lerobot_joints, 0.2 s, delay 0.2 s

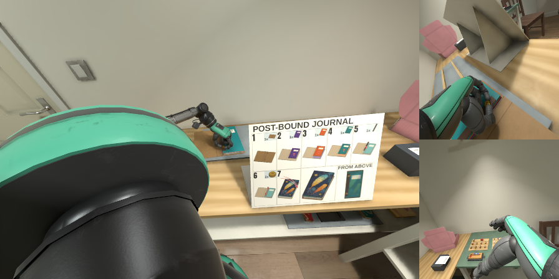R joints 84 118 -32 118 101 -60 72, 379 -427 568, 67 43 -60, 67 -71 24, 96, tips 15 -12 123, 21 106 124, 4 106 125, -13 107 122, -28 104 102. L joints -9 66 12 78 110 -74 -75, 381 485 27, -6 -14 -99, -61 79 -7, 4, tips 15 -33 106, 19 -58 109, 6 -45 64, -10 -43 57, -21 -42 51. Torso joints 269. Base. Head 58 38. Camera 88 73 531, 36 67 -65, 84 -53 -8
{"right_j1.pos": 83.9, "right_j2.pos": 117.7, "right_j3.pos": -31.9, "right_j4.pos": 118.4, "right_j5.pos": 101.3, "right_j6.pos": -59.6, "right_j7.pos": 72.3, "right_grip.pos": 100, "right_thumb_x.pos": 14.9, "right_thumb_y.pos": -12.0, "right_thumb_z.pos": 123.1, "right_index_x.pos": 21.1, "right_index_y.pos": 105.6, "right_index_z.pos": 124.2, "right_middle_x.pos": 3.9, "right_middle_y.pos": 106.3, "right_middle_z.pos": 125.3, "right_ring_x.pos": -12.5, "right_ring_y.pos": 106.7, "right_ring_z.pos": 121.6, "right_little_x.pos": -28.1, "right_little_y.pos": 104.4, "right_little_z.pos": 102.2, "left_j1.pos": -9.3, "left_j2.pos": 65.9, "left_j3.pos": 11.6, "left_j4.pos": 78.3, "left_j5.pos": 110.3, "left_j6.pos": -74.4, "left_j7.pos": -74.7, "left_grip.pos": 4, "left_thumb_x.pos": 15.4, "left_thumb_y.pos": -33.0, "left_thumb_z.pos": 106.1, "left_index_x.pos": 18.9, "left_index_y.pos": -58.2, "left_index_z.pos": 108.6, "left_middle_x.pos": 6.2, "left_middle_y.pos": -44.7, "left_middle_z.pos": 64.4, "left_ring_x.pos": -10.1, "left_ring_y.pos": -43.0, "left_ring_z.pos": 56.8, "left_little_x.pos": -21.5, "left_little_y.pos": -41.9, "left_little_z.pos": 51.4, "t1.pos": 269.0, "forward.pos": 0.0, "left.pos": 0.0, "turn_left.pos": 0.0, "pan.pos": 57.9, "tilt.pos": 38.0}

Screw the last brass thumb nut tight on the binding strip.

{"right_j1.pos": 83.9, "right_j2.pos": 117.7, "right_j3.pos": -31.9, "right_j4.pos": 118.4, "right_j5.pos": 101.3, "right_j6.pos": -59.5, "right_j7.pos": 72.3, "right_grip.pos": 100, "right_thumb_x.pos": 14.9, "right_thumb_y.pos": -12.0, "right_thumb_z.pos": 123.1, "right_index_x.pos": 21.1, "right_index_y.pos": 105.6, "right_index_z.pos": 124.3, "right_middle_x.pos": 3.9, "right_middle_y.pos": 106.3, "right_middle_z.pos": 125.3, "right_ring_x.pos": -12.6, "right_ring_y.pos": 106.7, "right_ring_z.pos": 121.6, "right_little_x.pos": -28.1, "right_little_y.pos": 104.4, "right_little_z.pos": 102.2, "left_j1.pos": -9.1, "left_j2.pos": 66.0, "left_j3.pos": 11.5, "left_j4.pos": 78.2, "left_j5.pos": 110.4, "left_j6.pos": -74.6, "left_j7.pos": -74.7, "left_grip.pos": 11, "left_thumb_x.pos": 16.8, "left_thumb_y.pos": -29.4, "left_thumb_z.pos": 106.5, "left_index_x.pos": 17.8, "left_index_y.pos": -65.6, "left_index_z.pos": 108.6, "left_middle_x.pos": 6.2, "left_middle_y.pos": -44.1, "left_middle_z.pos": 70.0, "left_ring_x.pos": -10.1, "left_ring_y.pos": -41.9, "left_ring_z.pos": 60.9, "left_little_x.pos": -21.0, "left_little_y.pos": -40.4, "left_little_z.pos": 54.4, "t1.pos": 269.1, "forward.pos": 0.0, "left.pos": 0.0, "turn_left.pos": 0.0, "pan.pos": 57.8, "tilt.pos": 37.9}
